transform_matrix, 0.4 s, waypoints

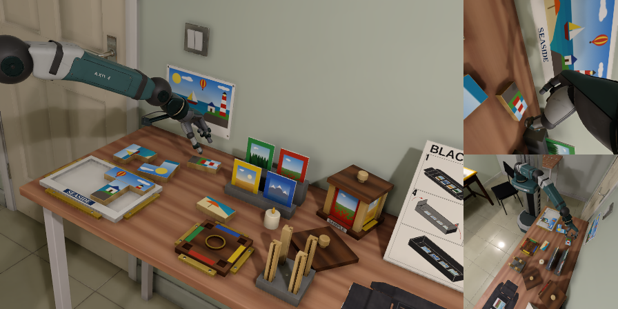R 426 741 79, 55 11 -83, -19 98 0, 41, tips 15 8 124, 15 85 126, 6 43 74. Base. Camera 999 -226 664, -39 79 -48, 86 49 11
matrix: -0.814 -0.194 0.547 0.426 -0.160 0.981 0.110 0.741 -0.558 0.002 -0.830 0.079; gripper: 0.041; thumb: 0.015 0.008 0.124; index: 0.015 0.085 0.126; middle: 0.006 0.043 0.074
base: 0.000 0.000 0.000

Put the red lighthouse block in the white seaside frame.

matrix: -0.818 -0.194 0.541 0.426 -0.162 0.981 0.106 0.742 -0.551 -0.001 -0.834 0.019; index: 0.016 0.085 0.126
